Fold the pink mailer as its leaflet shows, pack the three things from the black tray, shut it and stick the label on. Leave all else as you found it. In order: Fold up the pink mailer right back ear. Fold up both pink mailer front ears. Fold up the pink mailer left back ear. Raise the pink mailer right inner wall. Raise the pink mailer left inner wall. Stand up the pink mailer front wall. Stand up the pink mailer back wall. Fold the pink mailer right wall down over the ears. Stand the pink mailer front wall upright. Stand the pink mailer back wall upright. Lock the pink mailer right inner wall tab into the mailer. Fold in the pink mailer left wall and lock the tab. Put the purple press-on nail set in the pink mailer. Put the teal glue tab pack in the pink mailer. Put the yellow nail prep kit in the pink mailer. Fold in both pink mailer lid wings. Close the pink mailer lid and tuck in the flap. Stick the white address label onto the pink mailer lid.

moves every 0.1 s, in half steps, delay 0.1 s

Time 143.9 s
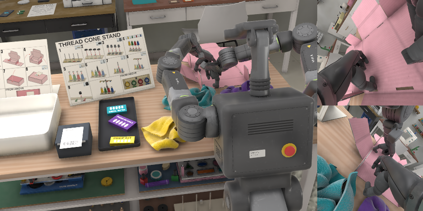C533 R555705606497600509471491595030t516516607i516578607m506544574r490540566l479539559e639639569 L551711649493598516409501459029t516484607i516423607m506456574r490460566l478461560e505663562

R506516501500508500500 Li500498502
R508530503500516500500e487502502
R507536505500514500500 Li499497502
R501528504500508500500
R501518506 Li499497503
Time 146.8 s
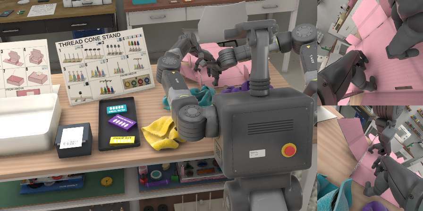C533 R555705611494599513480486597029t516516607i516578607m506544574r490540566l479539559e639640569 L551711649494598517409501459030t516484607i516422607m506456574r490460566l478461560e504663562

R505502495501514496500e478486496 Li500498502
R510504491500528490500
R510504490498536486500
R512508490496538485500 Lt501501500
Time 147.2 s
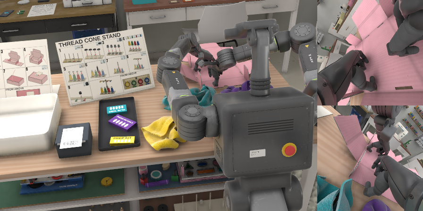C533 R556705610497599513488487598029t516516607i516578607m506544574r490540566l479539559e636638568 L551711649494598517409501459030t516484607i516422607m506456574r490460566l478461560e505663561

R512508490498538486500
R512508492498536486500
R512506492498536486500e447494491
R512508492498536486500
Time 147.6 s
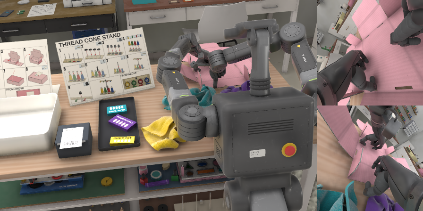C533 R559706608510599511512488599029t516516607i516578607m506544574r490540566l479539559e626638568 L551711649494598517409501459030t516484607i516422607m506456574r490460566l478461560e505663562

R509512493498528487500 Lt501500500
R507518495499520492500e477518504
R507524497e492530511
R502526500e500530512 Li500499502
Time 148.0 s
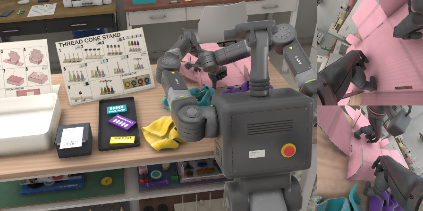C533 R561708607520598506530488594029t516516607i516578607m506544574r490540566l479539559e618639567 L551711649494598517409501459030t516484607i516422607m506456574r490460566l478461560e504664562

R501514506500500500500e502526511
R501510508e503522509
R500504510e501516506
R500504510e505518507
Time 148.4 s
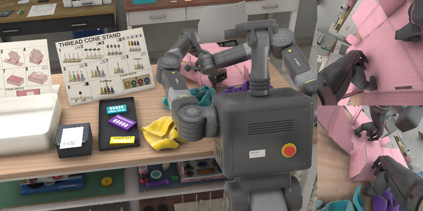C533 R561711607520598506532488594029t515516607i516578607m506544574r490540566l479539559e618644569 L551711649494598517409501459030t516484607i516422608m506456574r490460566l478461560e504663562

Re503512505
R501504504t502500500
R501500504
R501494504 Li500500502
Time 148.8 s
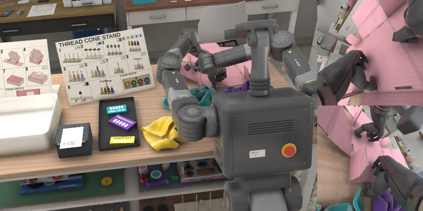C533 R561711608520598506532488594030t515516607i516578607m506544574r490540566l479539559e619647570 L551711649494598517409501459030t516484607i516421608m506456574r490460566l478461560e504663562

R501490504502500500500 Lt500501500
R501486504504500503500t502501500
R501490504
Rt502502499
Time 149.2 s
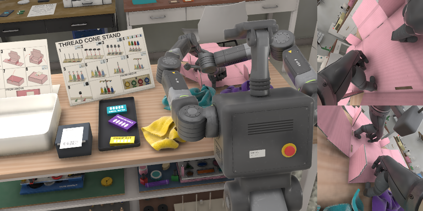C533 R561709609520598506531487594031t515515608i516578607m506544574r490540566l479539559e619646570 L551711649494598517409501459030t516484607i516422608m506456574r490460566l478461560e505663562

Rt502502498
hold
Rt502503498
Rt502503498 Lt499500500
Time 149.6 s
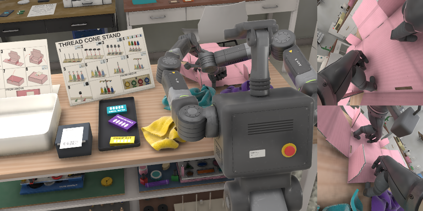C533 R561709609520598507531487594031t516515608i516578607m506544574r490540566l479539559e619646570 L551711649494598517409501459030t516484607i516422608m506456574r490460566l478461560e505663562

hold
R499494506502498502500t502503498
R499488508503496505500
R498484510505492505500t502502497
R498482510507490507500 Lt501500500
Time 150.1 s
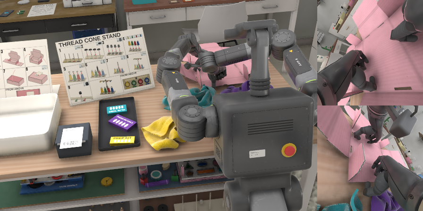C533 R560709609519598507530487594030t516516607i516578607m506544574r490540566l479539559e620645570 L551711649494598517409501459030t515484607i516422608m506456574r490460566l478461560e504663562

R498480512507488507500 Li500501501
R498480514507488507500t501502498
R496482510505488507500t499499499
R497484506505488507500t498498501
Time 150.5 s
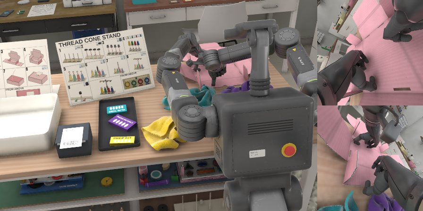C533 R559705611514598513523484596027t518519606i516578607m506544574r490540566l479539559e624644570 L551711649494598517409501459030t516484607i516422608m506456574r490460566l478461560e504663562

R499486506505488507500t498497501
R499488508505486507500
R496486510505486507500
R496486510505488507500 Lt501500500
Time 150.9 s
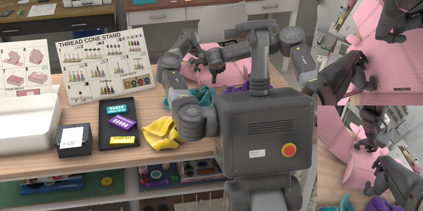C533 R558702613508598517515482597029t516516607i516578607m506544574r490540566l479539559e628642570 L551711649494598517409501459030t516484607i516422607m506456574r490460566l478461560e504663562

R496488510505488507500e519490497
R496488510503488505500
R496488510504486503500
R496488511504488501500
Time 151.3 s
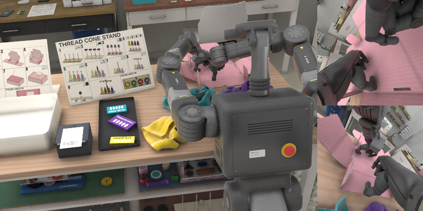C533 R557699615503598521508479598030t516516607i516578607m506544574r490540566l479539559e631641570 L551711649494598517409501459030t516484607i516422607m506456574r490460566l478461560e504664562

R498488514506488501500
R495486515510490500500
R495486517514492500500
R497488518516496501500
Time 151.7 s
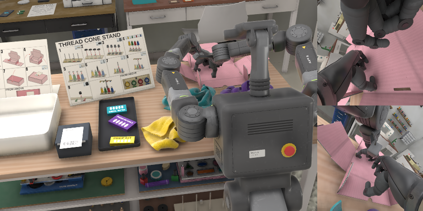C533 R556696618500597525500475597030t516516607i516578607m506544574r490540566l479539559e634641569 L551711649494598517409501459030t516484607i516422607m506456574r490460566l478461560e504663562

R499492520514498500500
R499498520510500502500 Li500501502
R497506520500500502500
R497516518486500500500
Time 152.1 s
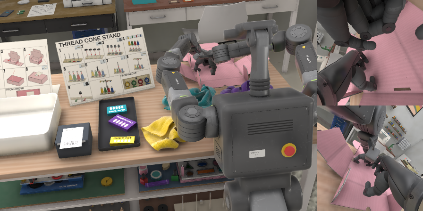C533 R556694623500594533498467594030t516516607i516578607m506544574r490540566l479539559e633641569 L551711649494598517409501459030t516484607i516422607m506456574r490460566l478461560e504663562

R498518512480500499500
hold
R500504500496500501500
hold
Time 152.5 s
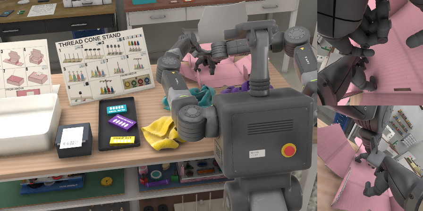C533 R555696625500597524498476597030t516516607i516578607m506544574r490540566l479539559e632643570 L551711649494598517409501459029t516484607i516423608m506456574r490460566l478461560e504663562

hold
R520488487e520478491
R541474474500496498500e545468487 Li500500501
R552468468503486494500
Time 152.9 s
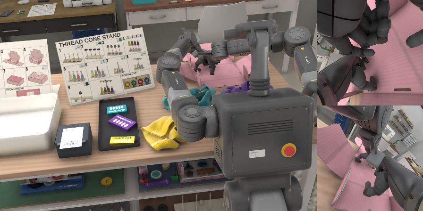C533 R556696624499597524498476597030t516516607i516578607m506544574r490540566l479539559e633642570 L551711649494598517409501459029t516484607i516423608m506456574r490460566l478461560e504663562

R552480470504474489500
R542490477506466487500
R536496482507464485500
R531500485507464485500
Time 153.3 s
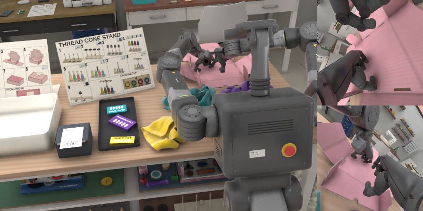C533 R566690619501596527482473595030t516516607i516578607m506544574r490540566l479539559e647638567 L551711649494598517409501459029t516484607i516422607m506456574r490460566l478461560e504663562

R531500485507462485500
R531500485504462487500e558496479
R531500485506462487500e552496478 Lt499500500
R531500485506464487500 Li500500502
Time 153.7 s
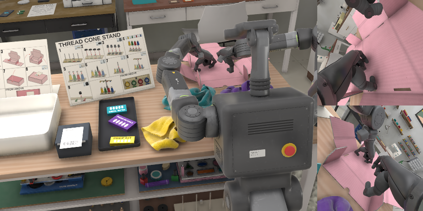C533 R571690616503595532459472587030t516516607i516578607m506544574r490540566l479539559e658638564 L551711649494598516409501459029t516484607i516422607m506456574r490460566l478461560e504663562

R531502485507464485500
R531500487507464485500
R531500485507462485500 Li500499502
R533500485506462487500
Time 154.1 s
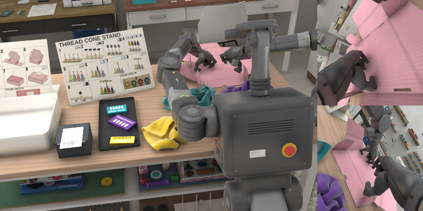C533 R578690614504593538434474570030t516516607i516578607m506544574r490540566l479539559e668638560 L551711649494598517409501459029t516484607i516423607m506456574r490460566l478461560e504663562

R531500485504464487500
R531500487505464485500e537494472 Lt500501500
R531500485507464485500e536492470
R531502485507462485500 Lt501501500i500498502
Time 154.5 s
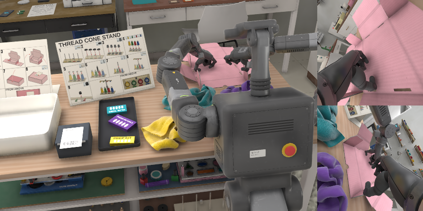C533 R584689611503591542416480550030t516516607i516578607m506544574r490540566l479539559e677639554 L551711649494598517409501459029t515484607i516423607m506456574r490460566l478461560e504663562

R531502485507462485500
R531500487507462485500
R531500485507464485500
R531500485507464485500
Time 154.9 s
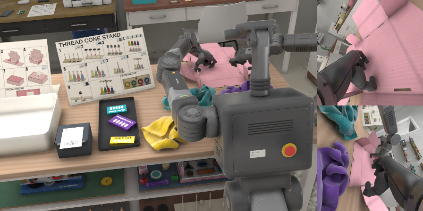C533 R591689609501588547404487526030t516516607i516578607m506544574r490540566l479539559e684640549 L551711649494598517409501459029t516484607i516423607m506456574r490460566l478461560e504664562

R531500485507462485500
R531500487507462485500
R529500487506464487500e518516489 Li500497502
R518502491504476490500e509506493
